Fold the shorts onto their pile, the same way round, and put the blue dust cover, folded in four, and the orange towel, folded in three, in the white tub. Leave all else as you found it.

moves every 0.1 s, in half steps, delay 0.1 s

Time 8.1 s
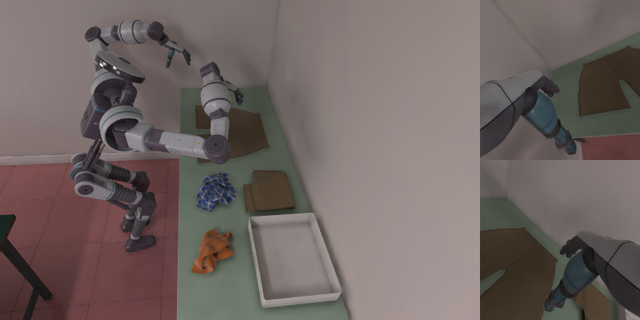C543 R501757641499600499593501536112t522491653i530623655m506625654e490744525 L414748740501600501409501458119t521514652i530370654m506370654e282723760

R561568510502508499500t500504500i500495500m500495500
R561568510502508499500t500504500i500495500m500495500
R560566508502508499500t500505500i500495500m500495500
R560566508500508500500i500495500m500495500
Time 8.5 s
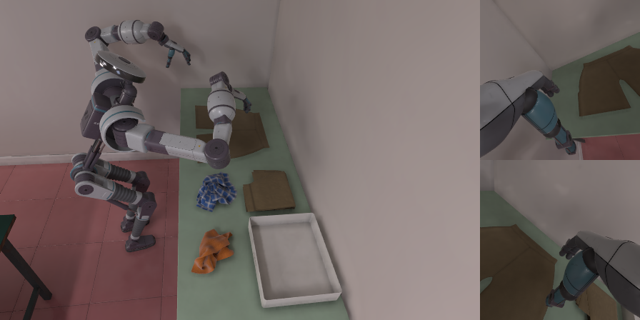C543 R514771642499600500595501531100t522498653i530617655m506619654e490750524 L414748740501600501409501458119t521514652i530370654m506370654e282723760

R558566509499508498500t500504500i500495500m500495500e502528504
R559568511501506497500t500504500i500495500m500495500e501526506
R559566511501506497500t500504500i500495500m500495500e501528506
R558566509500508500500t500504500i500494500m500495500e502528513
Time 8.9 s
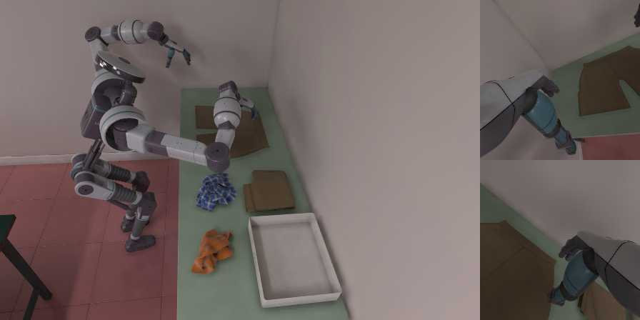C543 R527786644499600500597501526088t522503653i530610654m506613654e490756525 L414748740501600501409501458119t521514652i530370654m506370654e282723760

R558566509500508500500t500505500i500494500m500495500e502530513
R561566510501508497500i500495500m500495500e502532517
R561568510501508497500t500505500i500495500m500494500e502528517
R559566511502508499500t500507500i500495500m500495500
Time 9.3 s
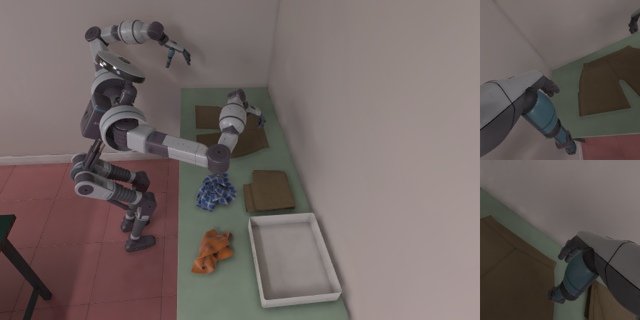C543 R540800646499600500598501520076t522508653i530603654m506606654e491763528 L414748740501600501409501458119t521514652i530370654m506370654e282723760

R558564509501508497500t500509500i500495500m500495500
R553562507499506498500t500509500i500495500m500495500
R547554508499506498500t500503500i500495500m500495500
R538542508t500503500m500495500
